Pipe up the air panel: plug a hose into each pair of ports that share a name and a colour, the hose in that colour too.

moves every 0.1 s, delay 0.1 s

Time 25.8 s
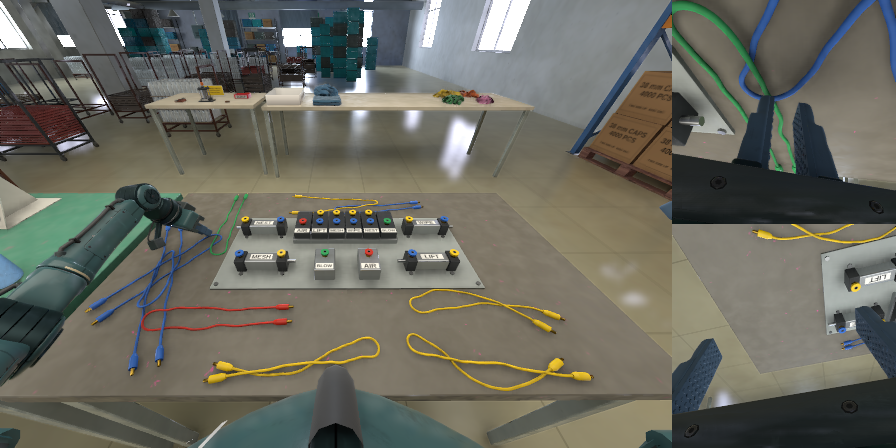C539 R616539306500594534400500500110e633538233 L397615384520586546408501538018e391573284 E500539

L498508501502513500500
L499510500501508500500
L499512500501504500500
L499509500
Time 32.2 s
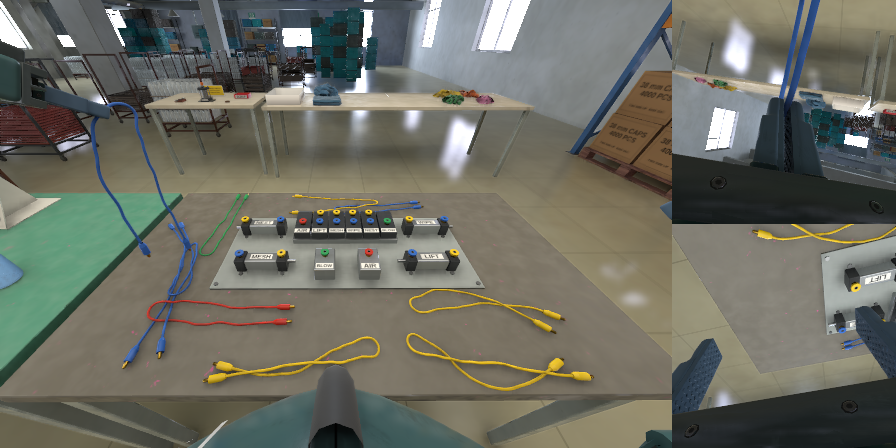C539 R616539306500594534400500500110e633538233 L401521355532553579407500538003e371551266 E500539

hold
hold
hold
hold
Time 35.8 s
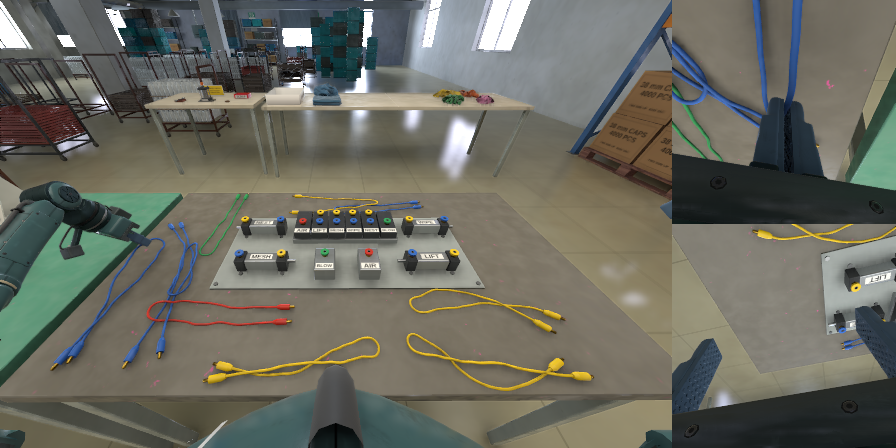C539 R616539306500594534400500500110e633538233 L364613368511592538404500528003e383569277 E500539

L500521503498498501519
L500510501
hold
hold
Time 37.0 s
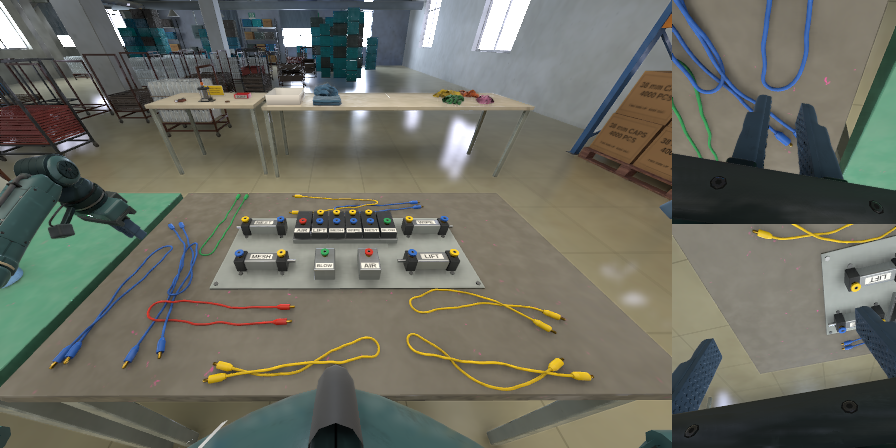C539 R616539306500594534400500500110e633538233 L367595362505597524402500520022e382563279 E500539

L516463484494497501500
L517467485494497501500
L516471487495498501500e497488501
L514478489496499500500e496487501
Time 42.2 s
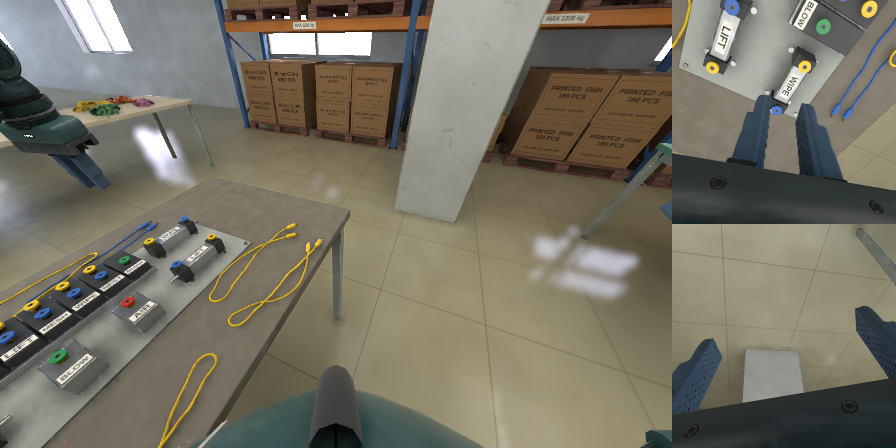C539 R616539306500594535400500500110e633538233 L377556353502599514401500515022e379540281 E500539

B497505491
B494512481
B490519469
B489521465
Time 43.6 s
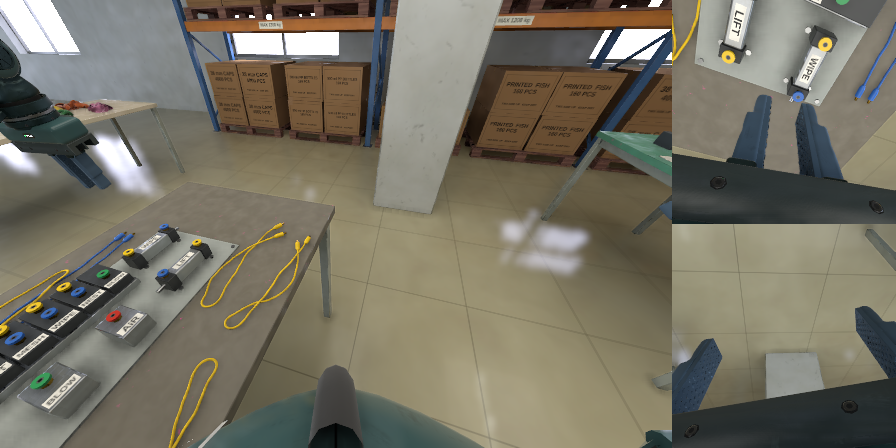C539 R616540306500594534400500500110e633538233 L377556353502599514401500515022e379540281 E500539

R500516500e500517501 L500516500e500516500
R500522500e500522500 L500523500e500522500
R500526500e500523497 L500526500e499524499
R500525500e500522497 L500524500e499523499
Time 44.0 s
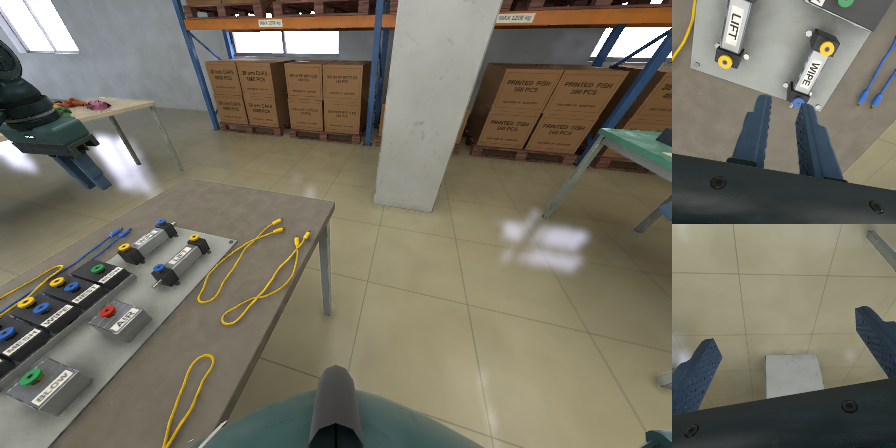C539 R616540306500594534400500500110e633540233 L377557353502599514401500515022e379542281 E500539

R500522500e500521499 L500522500e500521500
R500519500e500520501 L500519500e500520500
R500514500e500518503 L500514500e501517502
R500507500e500512504 L500507500e501510502
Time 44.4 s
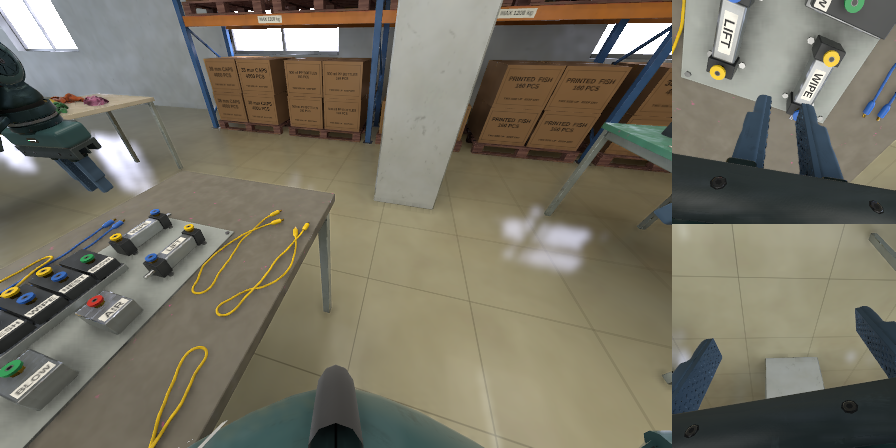C539 R616541306500594534400500500110e633540233 L377557353502599514401500515022e379542281 E500539

hold
R500500500
hold
hold
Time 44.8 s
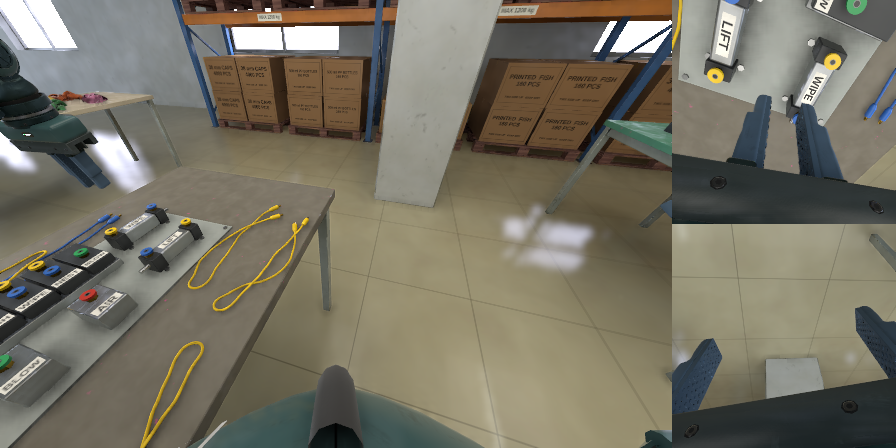C539 R616539306500594535400500500110e633538233 L377556353502599514401500515022e379540281 E500539

E501500
E514500
E539500
E572500
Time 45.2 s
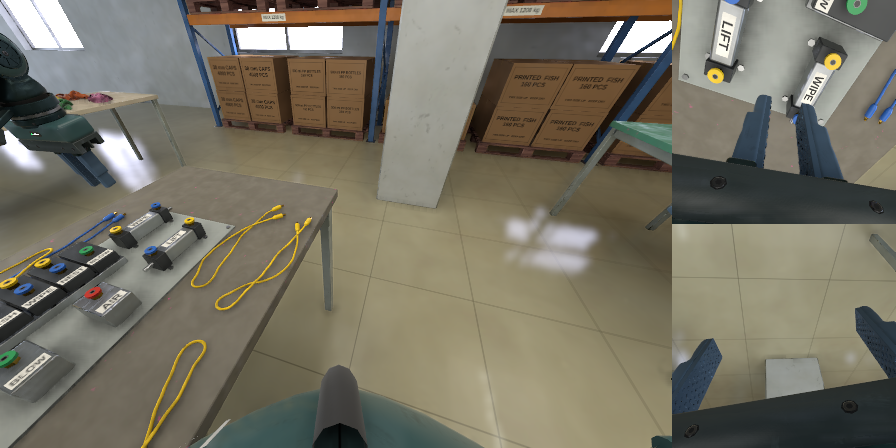C539 R620539299502594534400500506110e633538226 L384556360503599514402500520022e382540288 E503539

E603500
E628500
E644500
E646500
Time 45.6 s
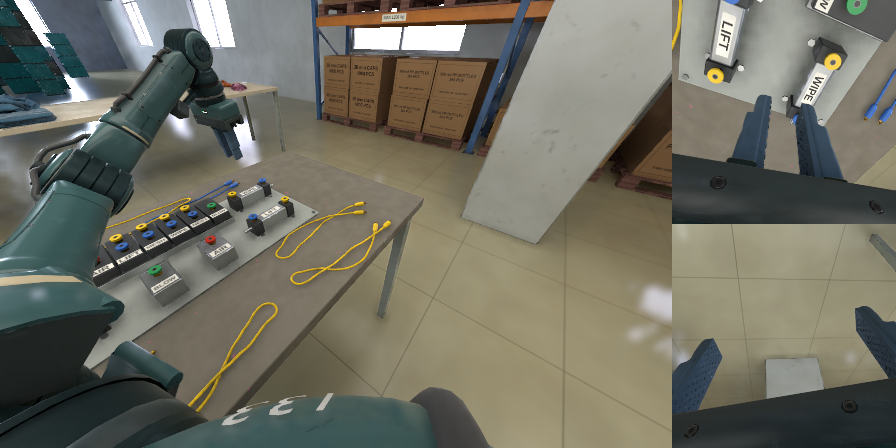C539 R639539233518594529415500553110e615538162 L460556399509599511424500564022e424540336 E532539

E638500
E618500
E588500
E553500
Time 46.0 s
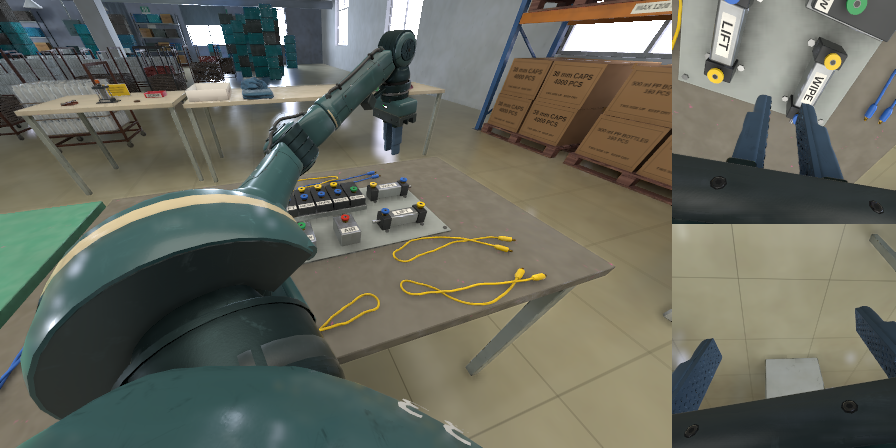C539 R621539160531594516454500589110e564538111 L553556394513599505468500595022e490540359 E563539

hold
hold
hold
hold
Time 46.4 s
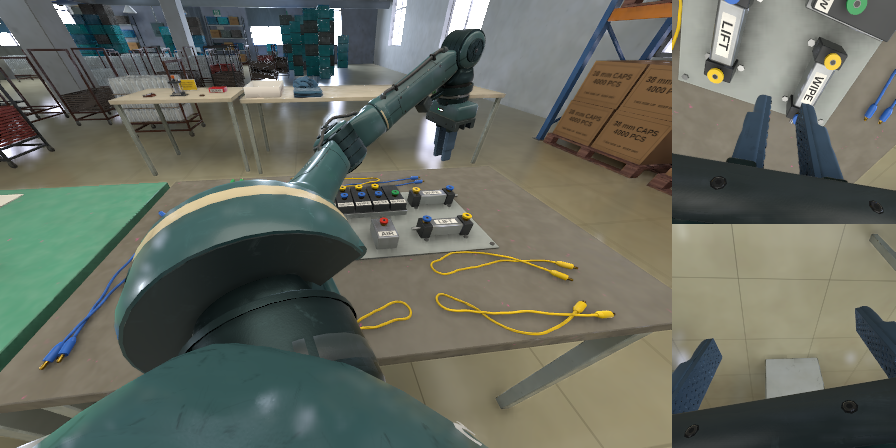C539 R614539149532594513462500593110e553538106 L567556389514599503476500597022e502540359 E568539

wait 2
L486501504500496499500e482500505
L470502509501492498500e464500507
L457502513501489497500
L452503514501487497500
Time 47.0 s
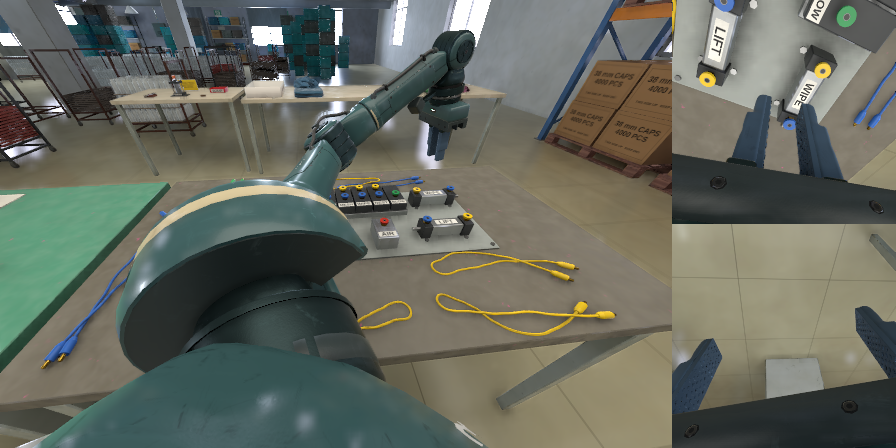C539 R614539149532594513462500593110e553538106 L559556391515599506469500595022e489540361 E568539

L449502515501487497500
L449502515501488497500
L448502515501488497500
L448502515501488497500
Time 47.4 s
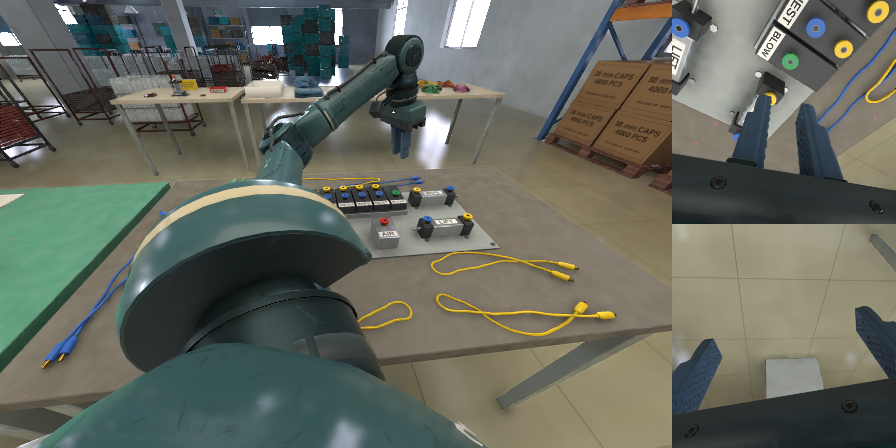C539 R614540149532594513462500593110e553538106 L537558398519598511451500587022e466540360 E568539

L449502515502488498500
L449502515502489498500
L448502515502489498500
L447502516502488498500
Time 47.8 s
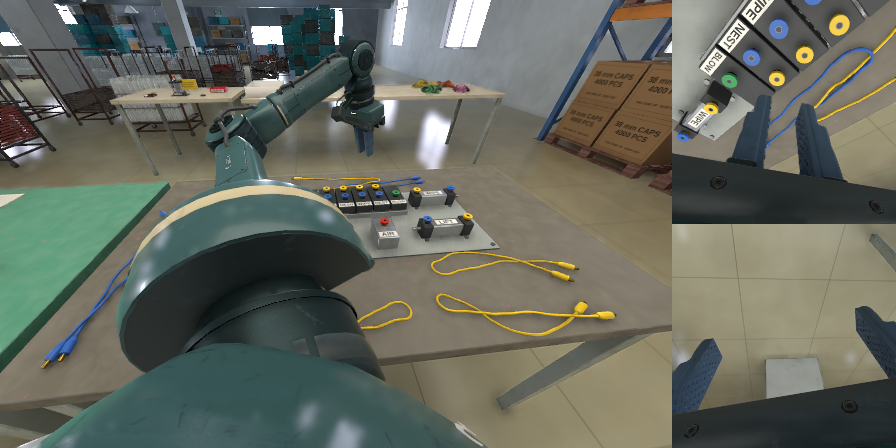C539 R614540149532594513462500593110e553538106 L514558404520597517436500577022e446534353 E568539

L448502516502488498500
L448502515502489498500
L448502515502489498500e475496480
L448502515502488498500e478499481
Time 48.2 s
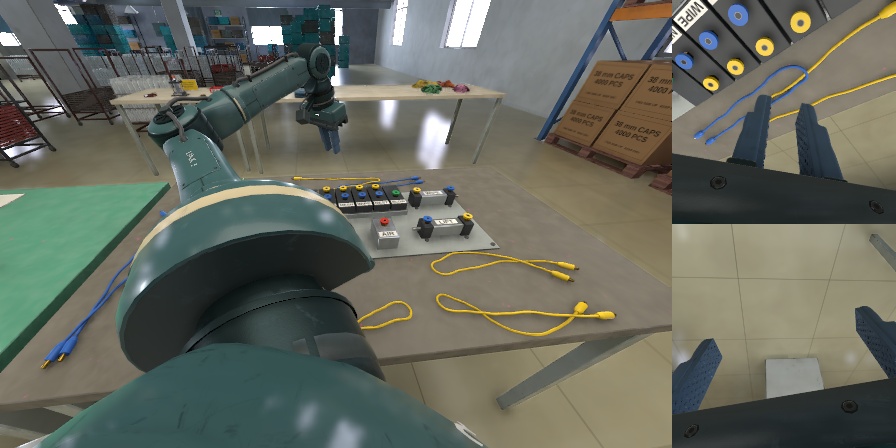C539 R614540149532594513462500593110e553538106 L492559411520595523424500565022e433530344 E568539

L448502515502488498500e482500484
L447502516503488499500
L447503516503488499500
L448502515503488499500
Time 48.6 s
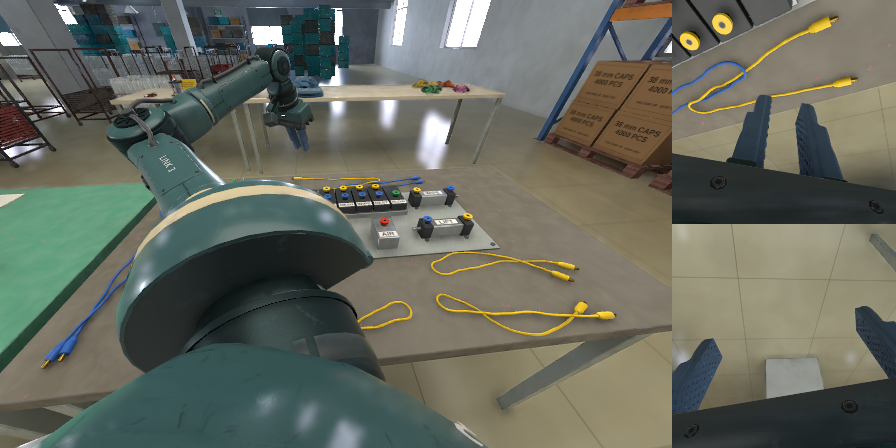C539 R614540149532594513462500593110e553538106 L469560418518594530413500550022e426530337 E568539

L448503515503487499500
L448504515504486499500
L448506516504485499500
L447509515504485499500
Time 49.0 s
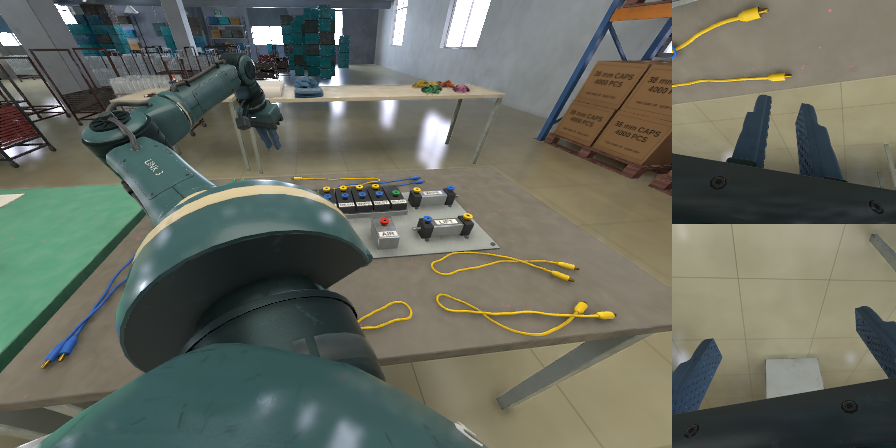C539 R614540149532594513462500593110e553538106 L446562425513592537405500532022e423530333 E568539

L449514515504484500500
L451519514505482500500
L457525513505482500500
L463531511505482500500
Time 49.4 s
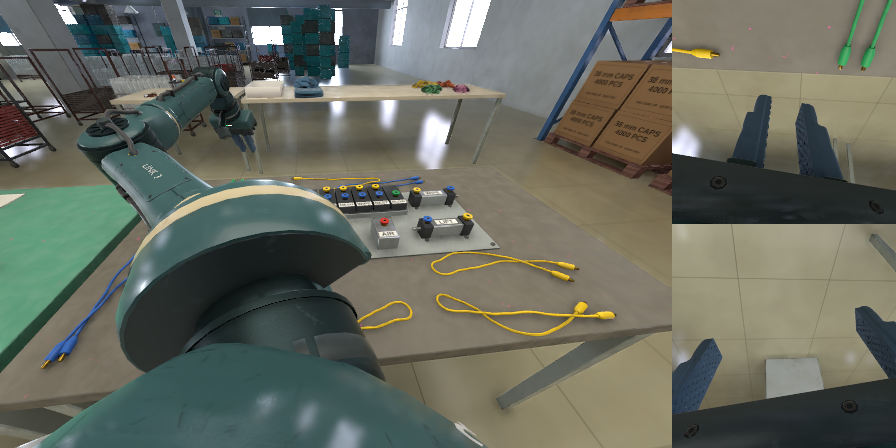C539 R614540149532594513462500593110e553538106 L424569431504589545400500507022e422533333 E568539

L472535509505483501500
L480537506505484501500
L489534503504487501500
L495528501503490501500
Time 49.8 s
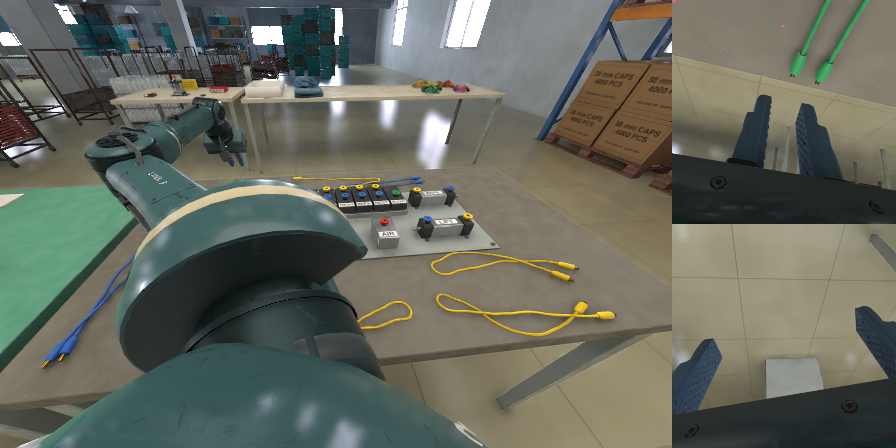C539 R614540149532594513462500593110e553538106 L413585435491586551402500482022e421538332 E568539

L498516500
L500505500500498500500
hold
hold
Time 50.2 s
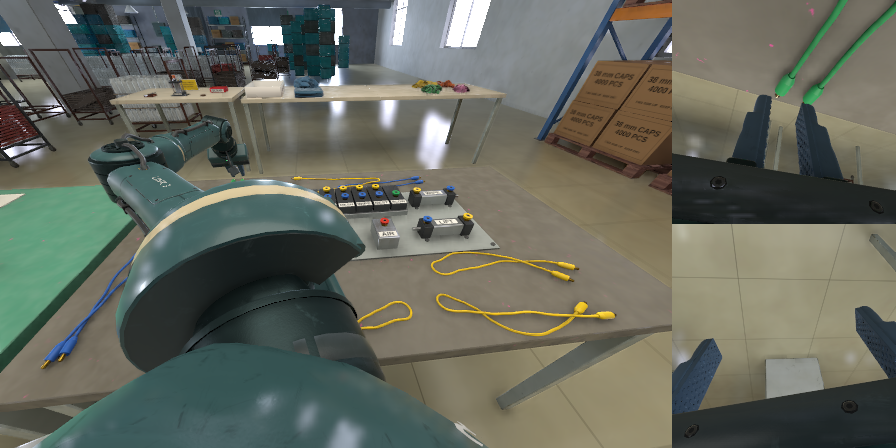C539 R614540149532594513462500593110e553538106 L412591435487585551403500475022e421539332 E568539

L498504503503503501500
L497508506507506501500
L497512508509509501500
L498513510511510502500
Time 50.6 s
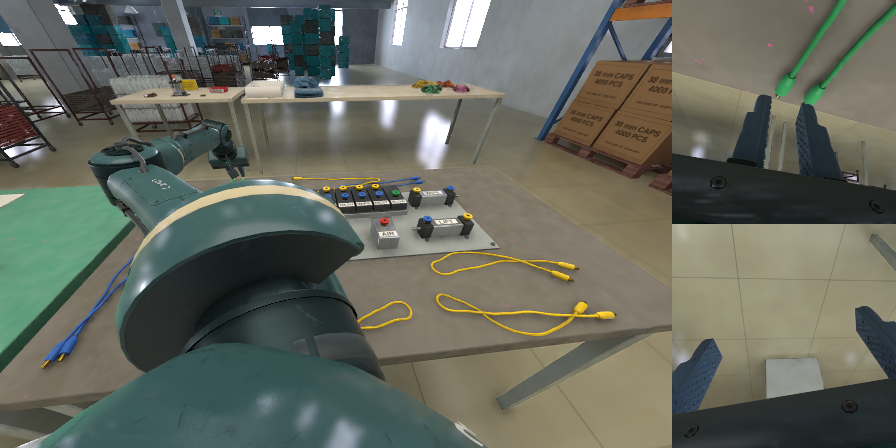C539 R614540149532594513462500593110e553538106 L412593437489581558402501481022e419542330 E568539

L498512508511509502500
L499511506509508501500
L499511504506505501500
L499512503
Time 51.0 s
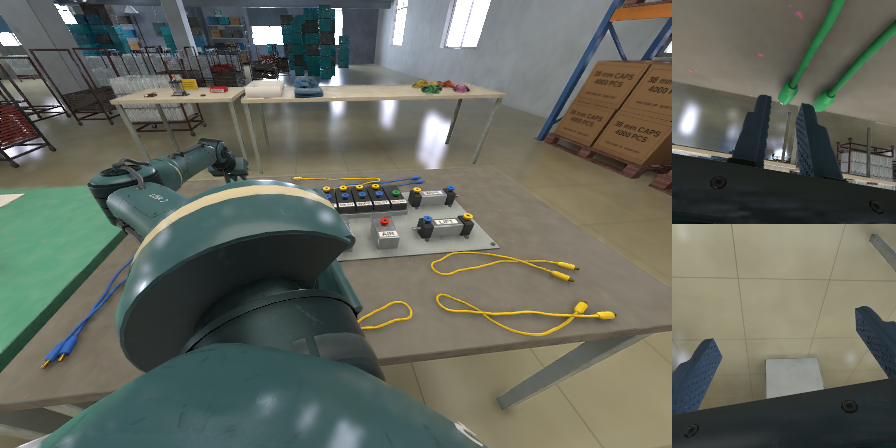C539 R614540149532594513462500593110e553538106 L411598440496572570400500494022e418549328 E568539

L499510504
L500506506
L500503504
hold
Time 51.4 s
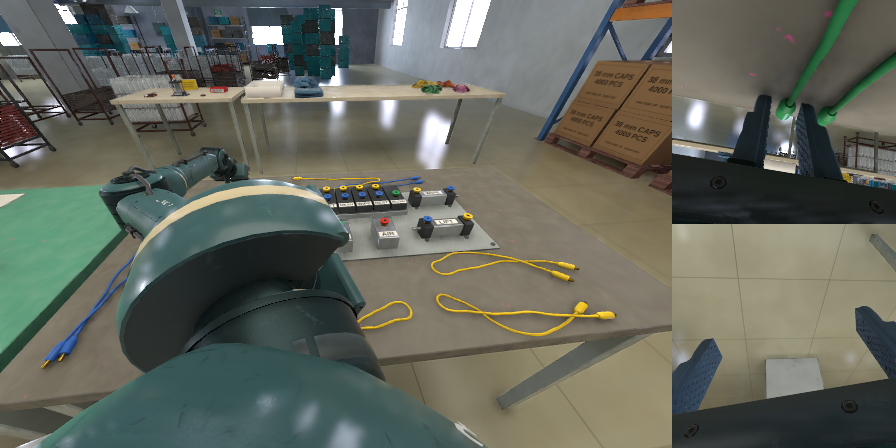C539 R614540149532594513462500593110e553538106 L411602442496571571400500494022e420551330 E568539

hold
L499501500500500500478
hold
L499501500
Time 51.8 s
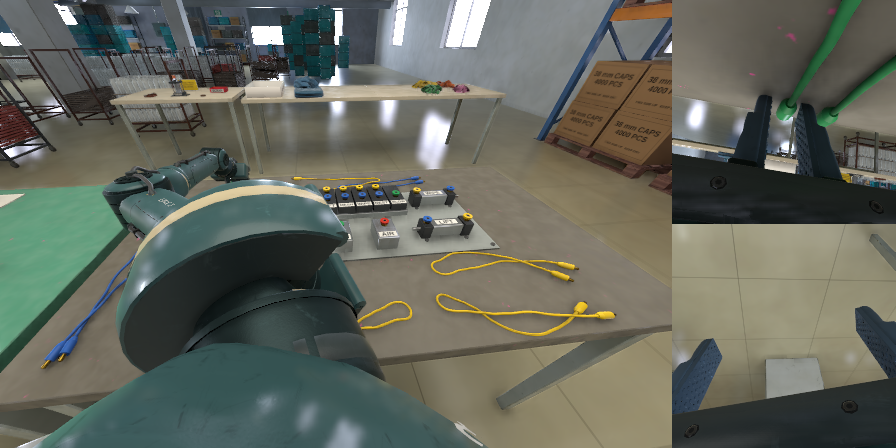C539 R614540149532594513462500593110e553538106 L411602442496570571400500494013e420551330 E568539

hold
hold
hold
L500488500
L501474499
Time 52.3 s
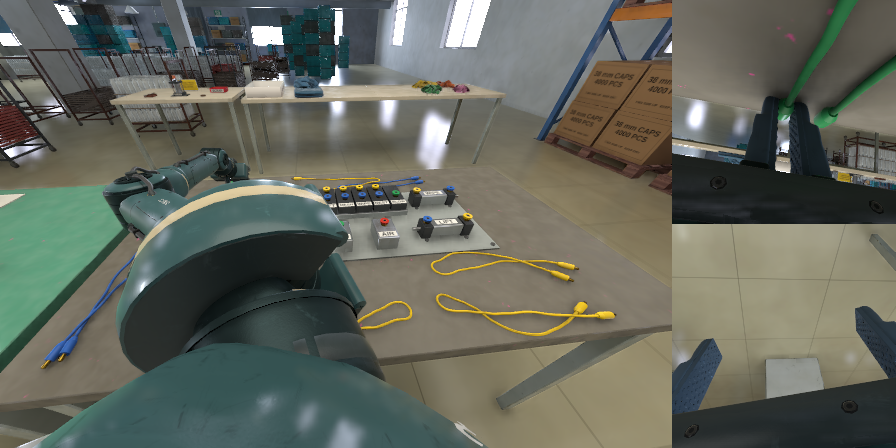C539 R614540149532594513462500593110e553538106 L410602442496571571400500494011e419550329 E568539

L505461496
L507454493499500500500
L511453489494499499500
L516455485489497499500
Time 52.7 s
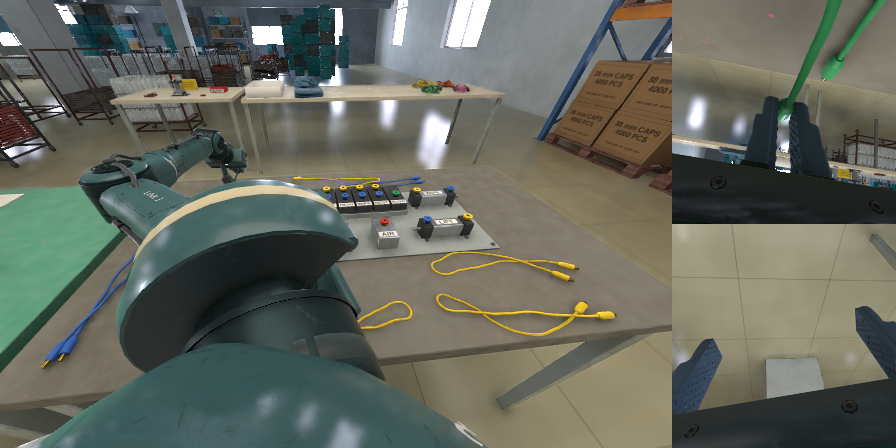C539 R614540149532594513462500593110e553538106 L413584440496572569400500494011e417540327 E568539

L521459480486495498500
L525465476484494498500
L529471471483494498500
L533477468483494497500
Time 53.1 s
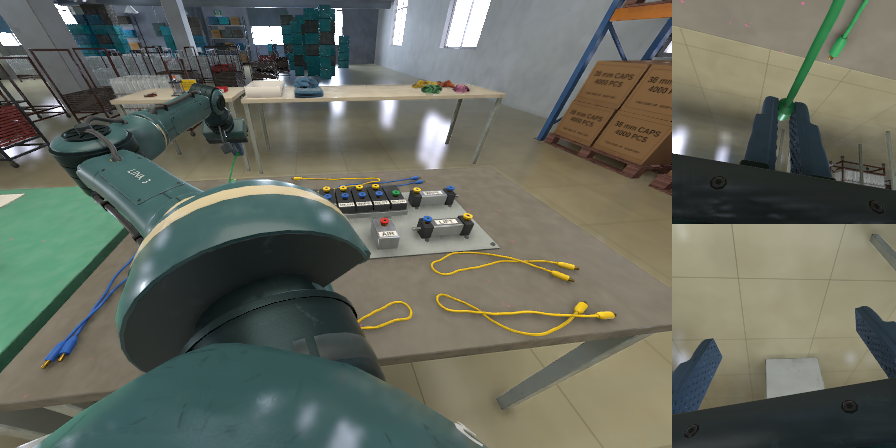C539 R614540149532594513462500593110e553538106 L422567430493585552401500487011e419528328 E568539

L536484465483494497500
L538490463483494496500
L539495461483494496500
L539498460483495495500
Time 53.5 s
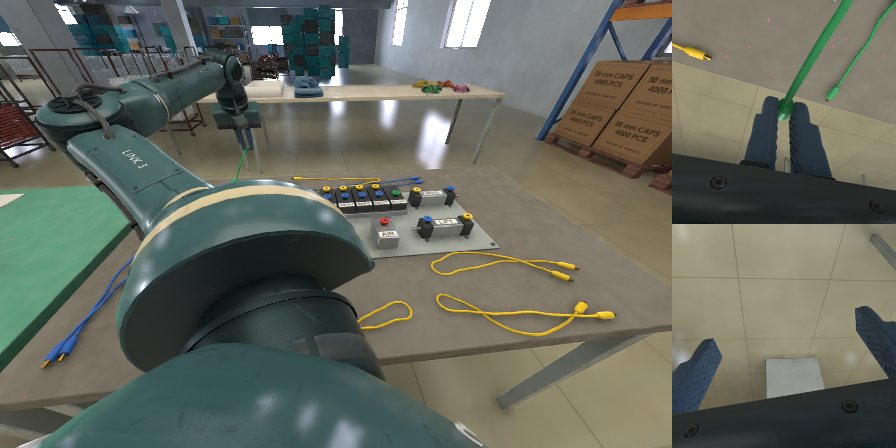C539 R614540149532594513462500593110e553538106 L438560414493596529403500478011e421522328 E568539

L539500461483495495500
L540501461484494495500
L540502461484494495500
L540502461484495494500e505490502
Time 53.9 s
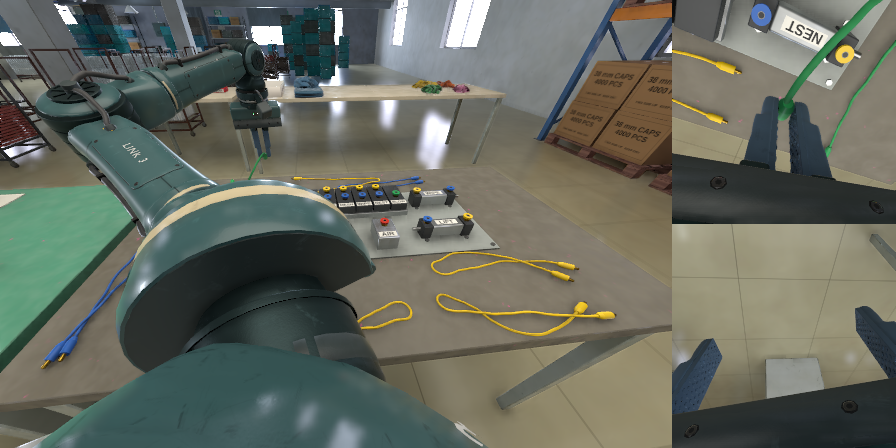C539 R614540149532594513462500593110e553538106 L454560397498600505405499470011e422520330 E568539

L540502460484495493500e505487501
L540502460484494493500e505486499
L539505461483493492500e505492502
L537507464483493492500
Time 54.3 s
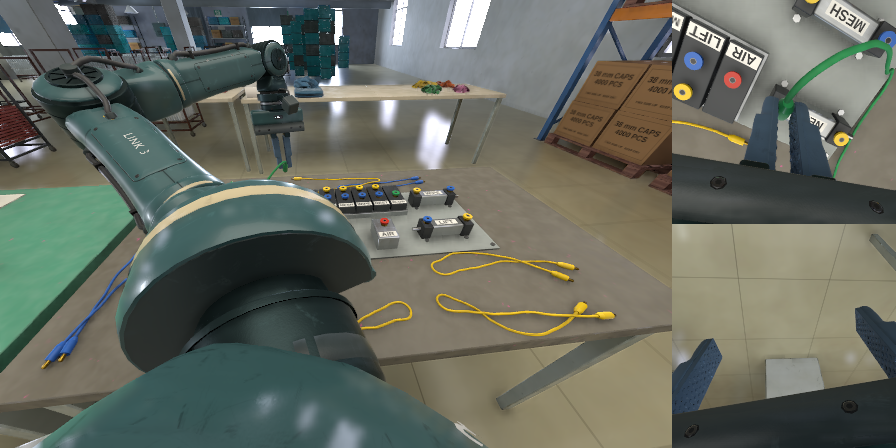C539 R614540149532594513462500593110e553538106 L471560380507598482407499463011e424514330 E568539

L534509467483494492500
L532511470484494491500
L527512474484494491500
L523515477485494491500
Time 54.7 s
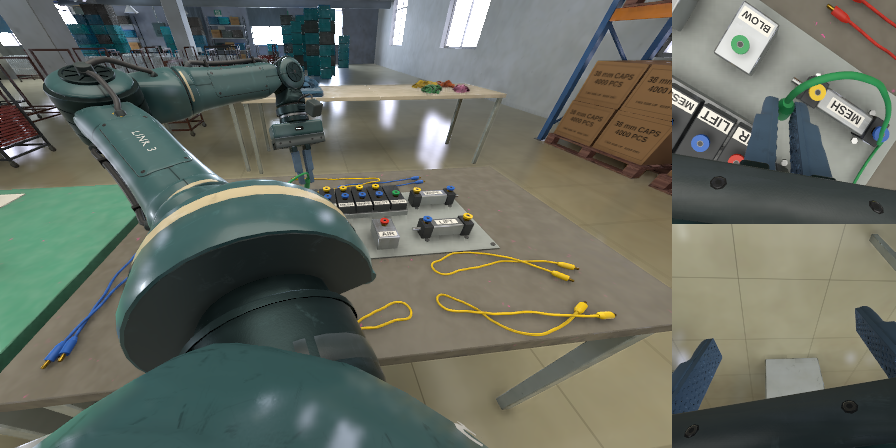C539 R614539149532594513462500593110e553538106 L485565366521589460411500454011e425518332 E568539

L517517484486494492500e498515504
L512517488487495493500e498516504
L507515494489496493500
L503513497492497495500
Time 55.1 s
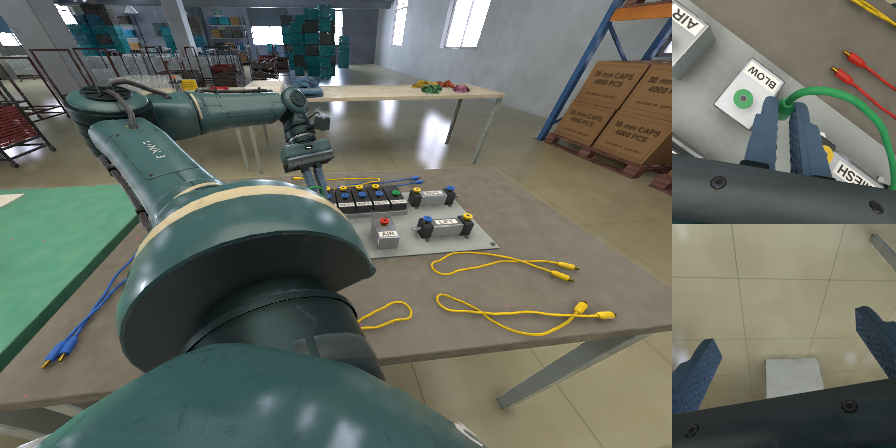C539 R614539149532594513462500593110e553538106 L492572359534576444415500448011e424523334 E568539

L501508499496498497500
hold
hold
hold
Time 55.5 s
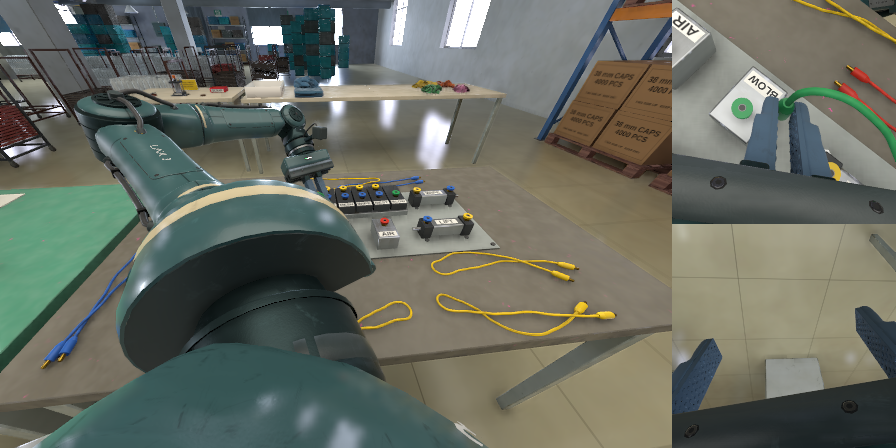C539 R614539149532594513462500593110e553538106 L493574359538571441416500445011e424524334 E568539

hold
L509502503
L517505506
L520509507
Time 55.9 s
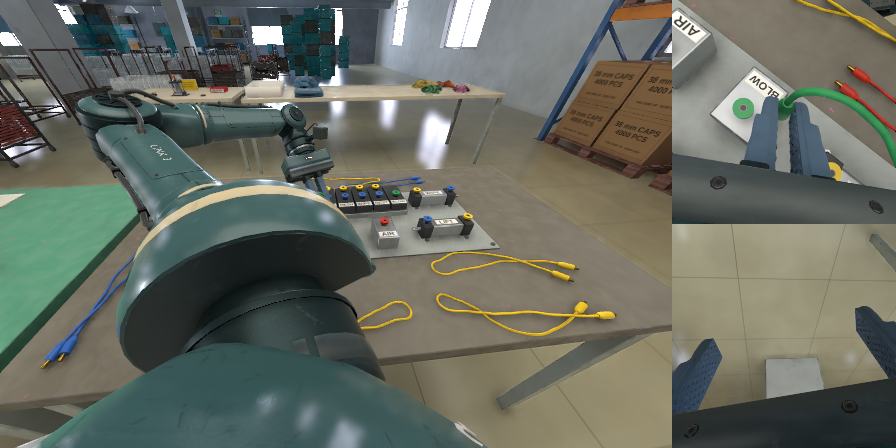C539 R614539149532594513462500593110e553538106 L495575360538571441416500446011e427525337 E568539

L518512506
L512513504
L506512502
hold
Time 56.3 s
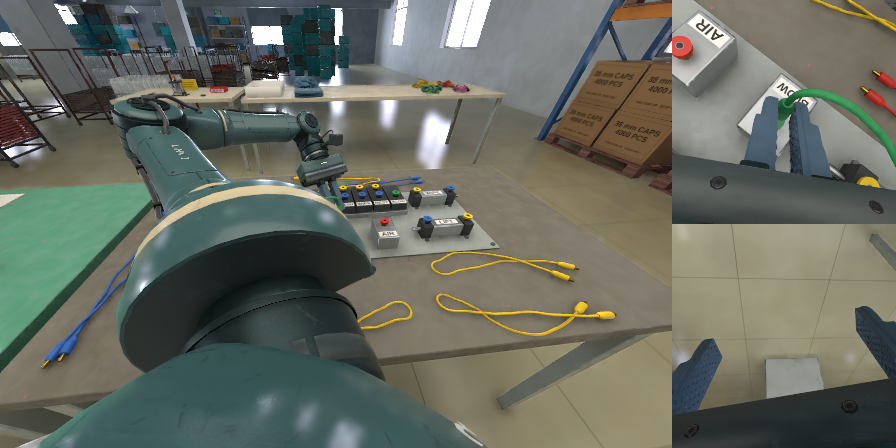C539 R614539149532594513462500593110e553538106 L502580362538571441416500446011e430527341 E568539

L500502500
hold
hold
L499502500
L499505500
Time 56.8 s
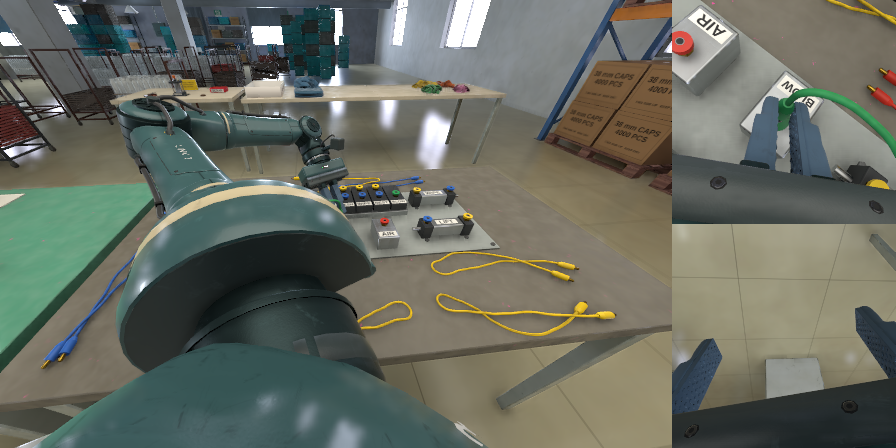C539 R614539149532594513462500593110e553538106 L502581362538571441416500446011e430527341 E568539

L500506501
L500506500
L500508500
L500511500
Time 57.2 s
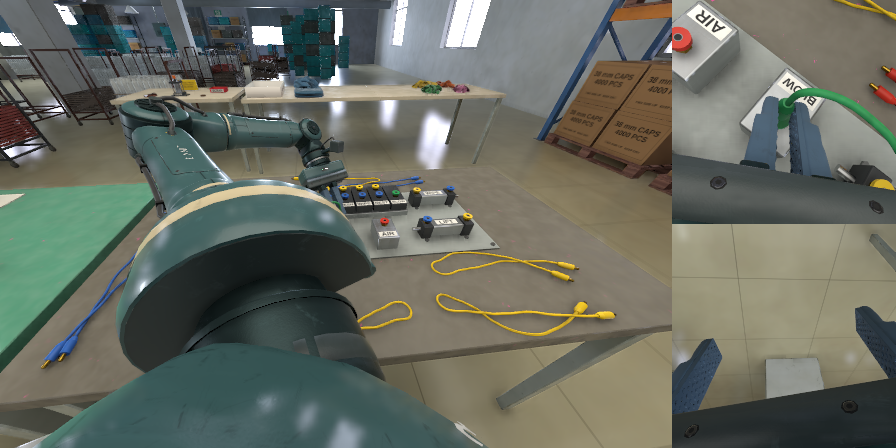C539 R614540149532594513462500593110e553538106 L502583362539571441416501445011e431527341 E568539

hold
hold
hold
L500512500500500502500
L500517500
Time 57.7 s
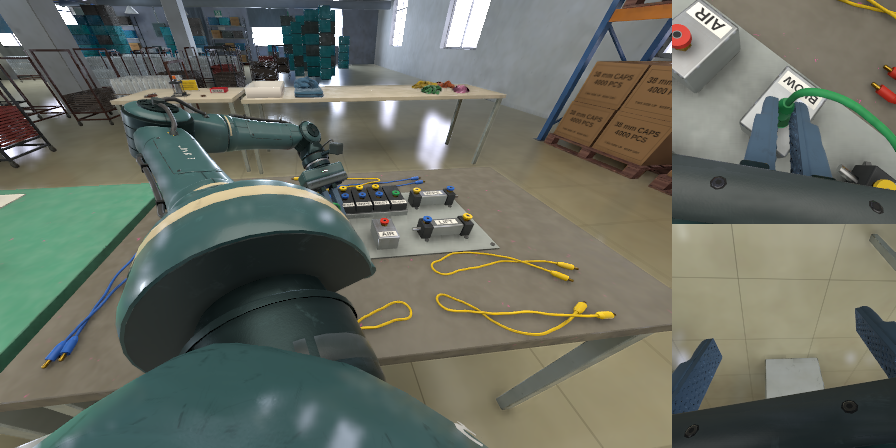C539 R614540149532594513462500593110e553538106 L502584362539570441416501445011e431527342 E568539

L500520500500500503500
L500523500
L500519500503500504500
L500519499505500505500
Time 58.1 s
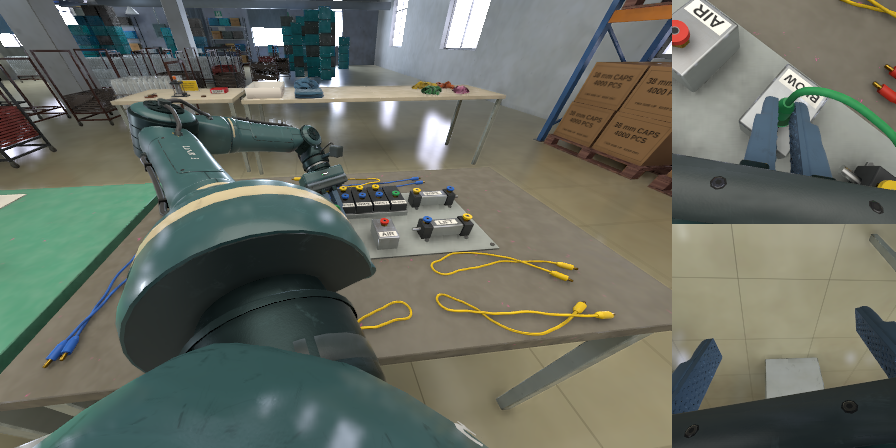C539 R614540149532594513462500593110e553539107 L502585363539569439416500445011e432528343 E568539

L501519499507500507500
L501518499507500507500
L501510499502500503500
L500503500498500499500
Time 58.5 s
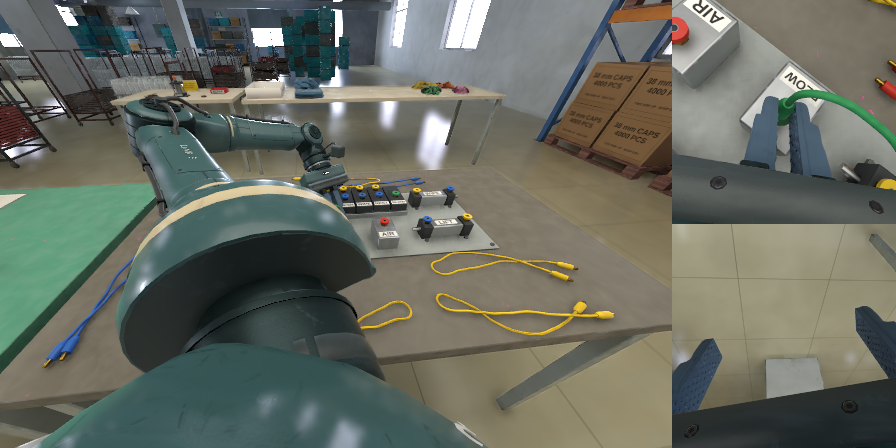C539 R614540149532594513462500593110e553539106 L502585363537573443416500446011e431527342 E568539

L500501500498500499500
hold
hold
hold
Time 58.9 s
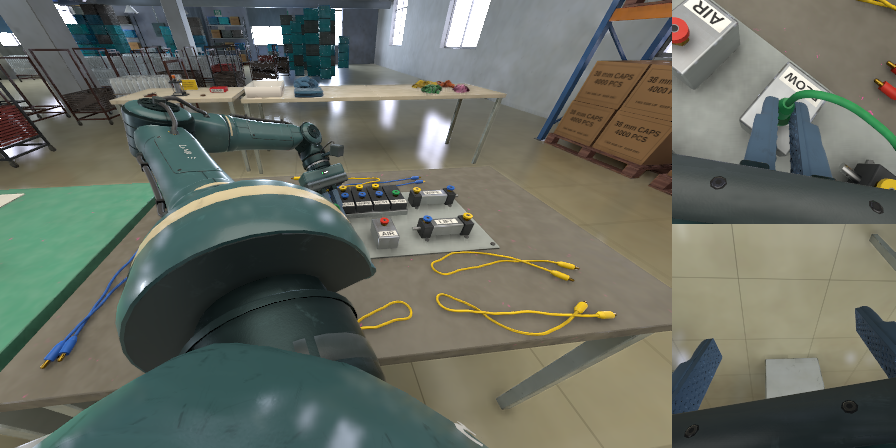C539 R614539149532594513462500593110e553538106 L502585362538572441416500446011e431527342 E568539

L500499499499500500500
L500498500
hold
L500498499499500499500
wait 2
L500499500500500500500
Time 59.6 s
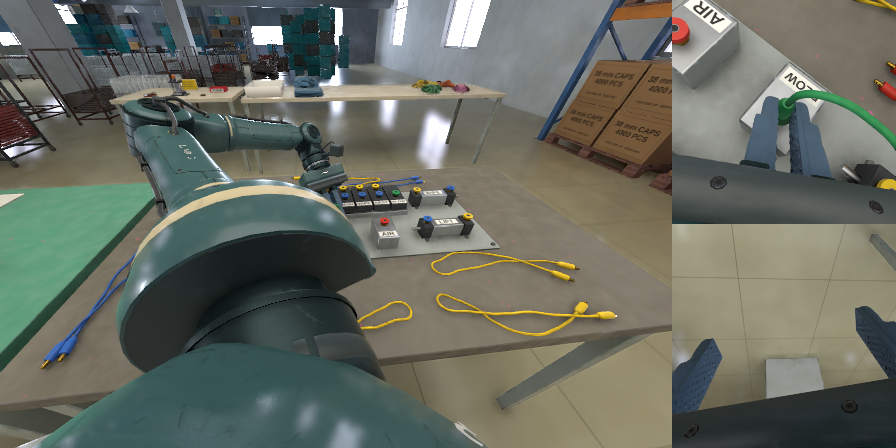C539 R614539149532594513462500593110e553538106 L502585362538571441416500445011e431527341 E568539

L500501500500500500513
hold
hold
hold
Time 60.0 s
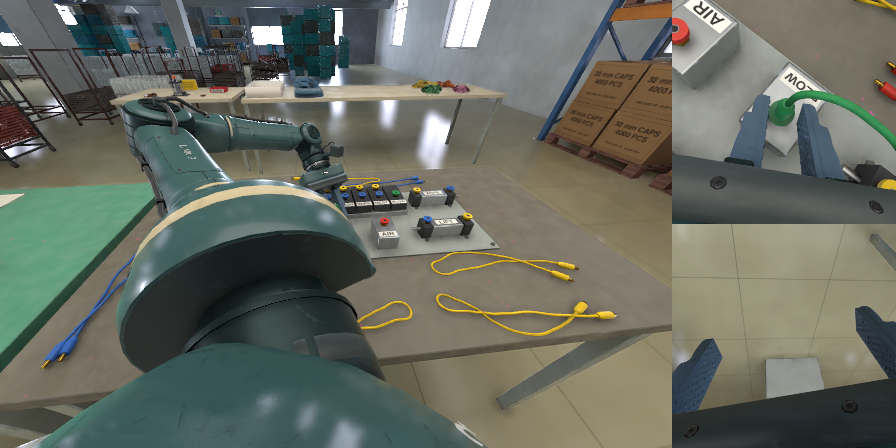C539 R614539149532594513462500593110e553538106 L502585362538571441416500445024e431527342 E568539

L499500500
L498496502
L497491504
L496484507
L494477509501500501540
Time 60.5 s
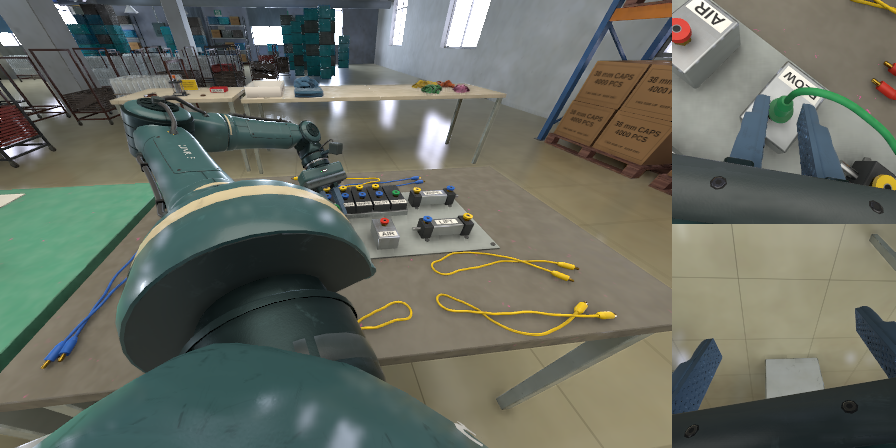C539 R614539149532594513462500593110e553538106 L501583363538571441416500445024e431526341 E568539

L490470510504500503540e496498496
L485466510508501505540
L476468514511502507540
L466473519511502508540
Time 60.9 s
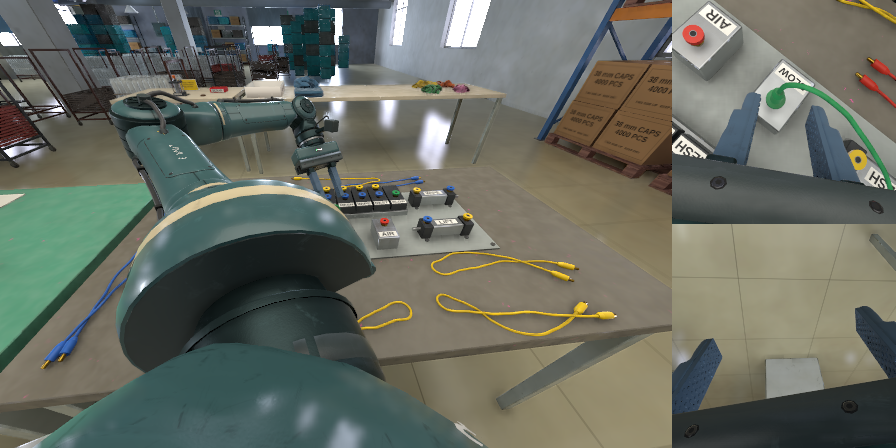C539 R614540149532594513462500593110e553538106 L495569368534578447416500446048e429524339 E568539

L459482523511502507538
L456490525510502506500
L454495526509501506500e498485492
L455498525509501505500e499483492
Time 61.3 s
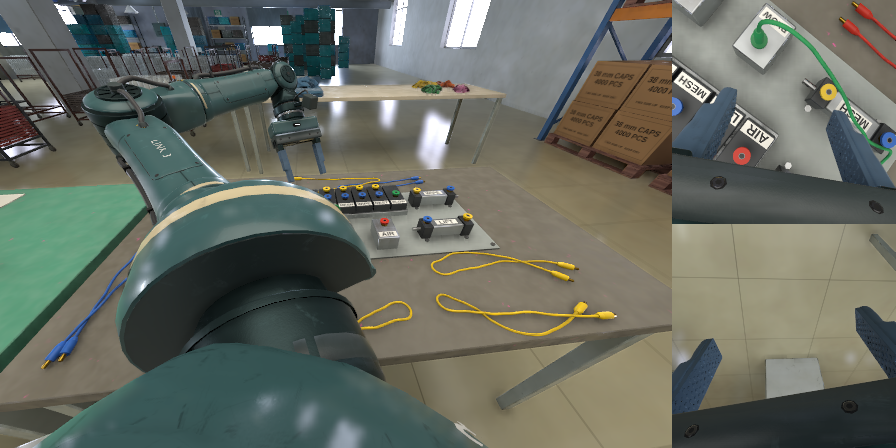C539 R614540149532594513462500593110e553538106 L477562378524588460414500448084e427519335 E568539

L454498525508501505500e502482494
L453498526508501505500e503486497
L454498526509502505500
L455498526509502505500
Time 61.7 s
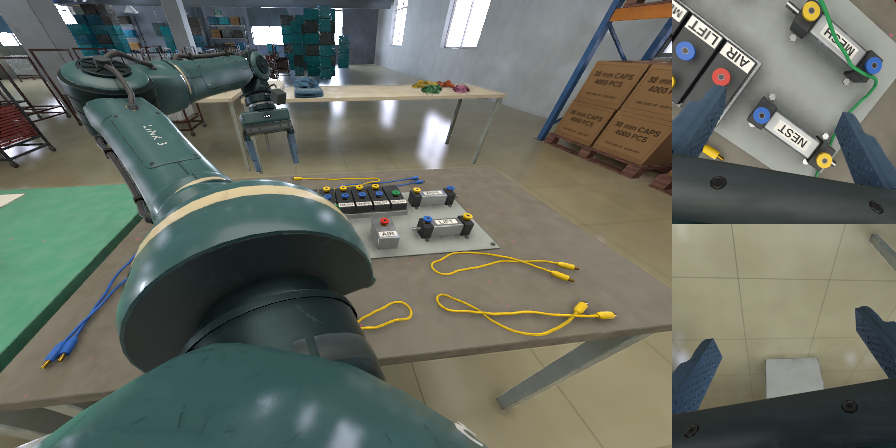C539 R614540149532594513462500593110e553538106 L457561389517594471414500450090e428514333 E568539

L454499526508501506500
L456499525508501506500
L458499524508501505500
L460499523508501504500
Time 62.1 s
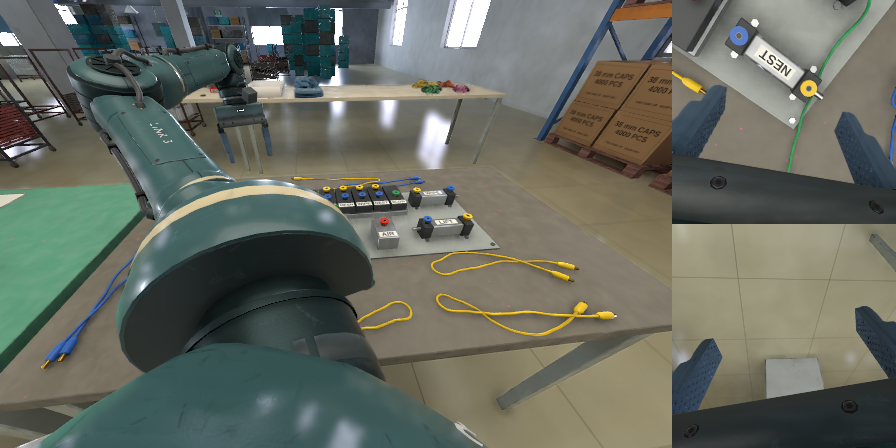C539 R614540149532594513462500593110e553538106 L438560400510598483413500451090e430515336 E568539

L467499520507501504500
L475500515506501504500
L487500509
L496500503
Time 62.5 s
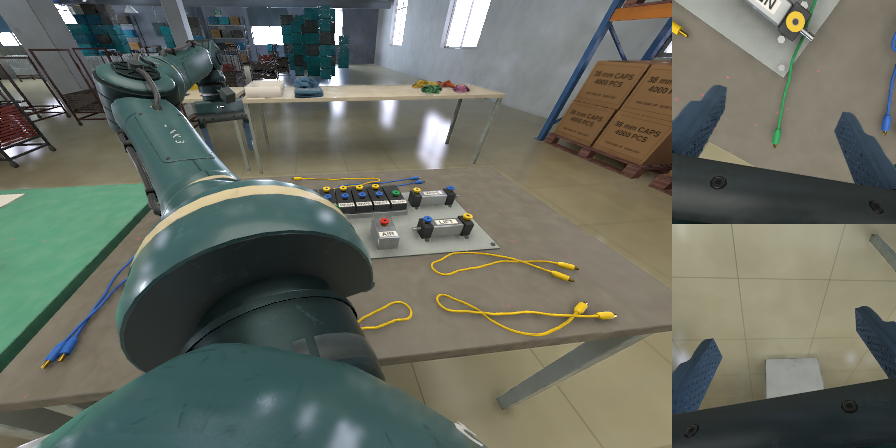C539 R614540149532594513462500593110e553538106 L425560408504600492412500452090e432516339 E568539

hold
hold
L495502508504500502460
L488504517509499505460
